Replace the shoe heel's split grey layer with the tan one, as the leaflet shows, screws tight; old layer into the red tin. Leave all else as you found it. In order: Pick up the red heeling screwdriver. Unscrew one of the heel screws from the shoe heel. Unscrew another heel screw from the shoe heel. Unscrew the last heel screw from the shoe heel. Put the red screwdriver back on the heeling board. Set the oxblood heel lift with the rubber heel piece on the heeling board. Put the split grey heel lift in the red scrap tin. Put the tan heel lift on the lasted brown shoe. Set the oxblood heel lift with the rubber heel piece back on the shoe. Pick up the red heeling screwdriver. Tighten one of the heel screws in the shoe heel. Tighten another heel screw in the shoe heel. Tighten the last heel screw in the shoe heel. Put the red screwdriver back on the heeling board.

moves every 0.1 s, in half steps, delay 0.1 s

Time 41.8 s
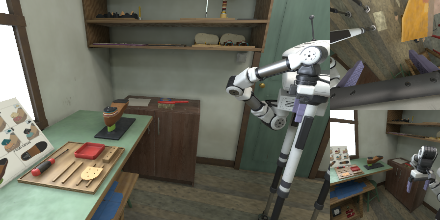C521 R631567418501600499450500413110e594553489

hold
R500496500
R500488500e500488500
R500476500e500476500
R500466500e499464502
R500456500e500458500
R500446500e503450499
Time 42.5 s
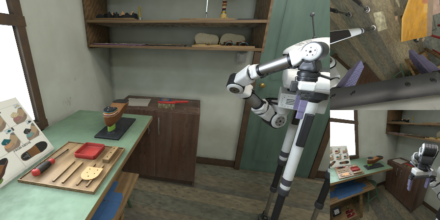C521 R631563418501600499450500413110e594548489

R500442500e503448497
R500450500e503452499
R500458500e500458500
R500460500e500458500
R500456500e500456500
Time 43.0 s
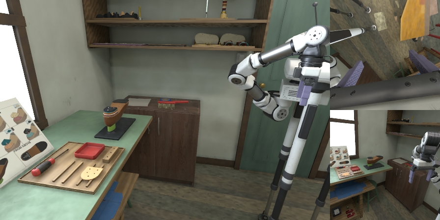C521 R631550418501600499450500413110e595536489

R500456500e500456500
R500456500e500456500
R500456500e500456500
R500458500e500456500
R500458500e500458500
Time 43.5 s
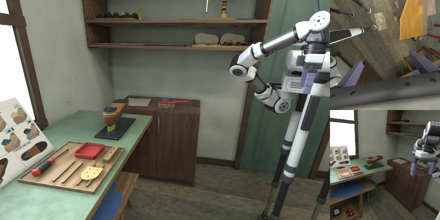C521 R631539418501600499450500413110e595525489

R500460500e500458500
R500458500e500458500
R500458500e500458500
R500460500e498458499
R500458500e498456499
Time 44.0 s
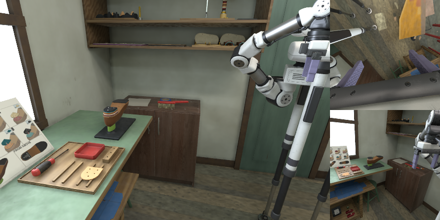C521 R631528418501600499450500413110e595515489

R500458500e497456501
R500466500e497458503
R500478500e497472503
hold
hold
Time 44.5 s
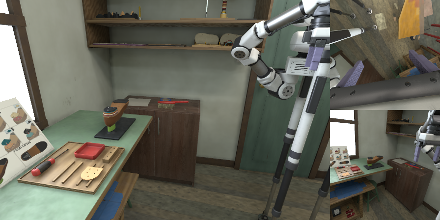C521 R631519418501600499450499413110e594504489

hold
hold
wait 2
B502500501
B506500505
B513499510
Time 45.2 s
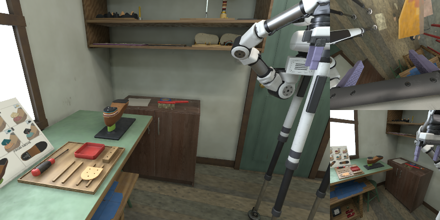C521 R631519418501600499450500413110e594504489

B521499516
B530498522
B537498528
B543498533
B549499537
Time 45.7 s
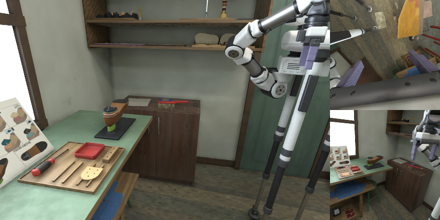C521 R625519419501600499456500410110e584504488

B555499541
B561498545
B565498549
B569498552
B572499555
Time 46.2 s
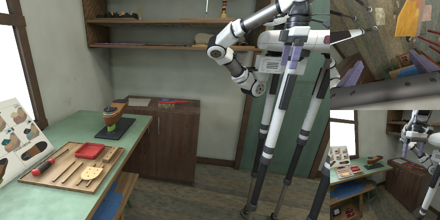C521 R610519421501600499469500405110e559504482

B575499557
B577499558
B578499559
B578499559
B577499559
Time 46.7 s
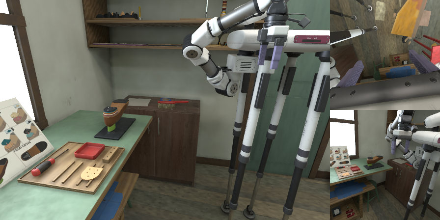C521 R589519418501600499489500401110e527504468

B576499558
B575499556
B572498554
B568498552
B564498549
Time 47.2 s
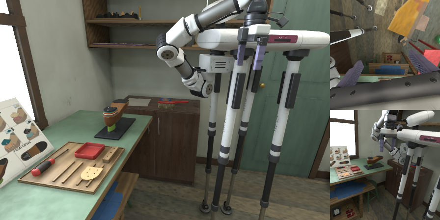C521 R569519412501600500509500400110e499504448

B560499545
B554498541
B548498537
B542498532
B536499526
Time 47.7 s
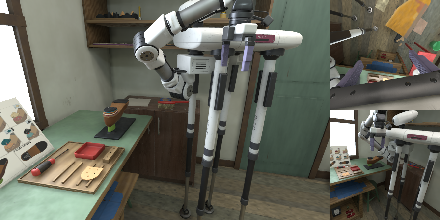C521 R555519404501600500524500403110e480504429

B528499521
B521499516
B513499510
hold
hold
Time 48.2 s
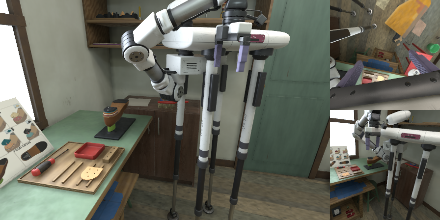C521 R549519400501600500531500405110e472504420

hold
hold
hold
R485506495500506500460
R469514491499512502460
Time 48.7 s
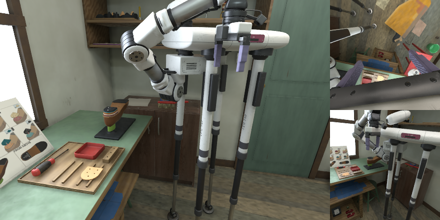C521 R549519400501600500531500405110e472504420

R445524482501522503460
R426532476501532503500
R403540468501542503460
R388546466500546504468
R380550464502548505500
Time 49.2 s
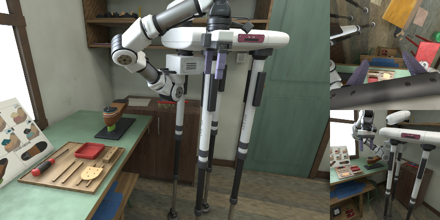C521 R534525395499600500509500400073e460508425

R380552464502550505500
R379552466501550507500
R378550470501548507500
R375548475503548508500e448530549
R376548479504548506500
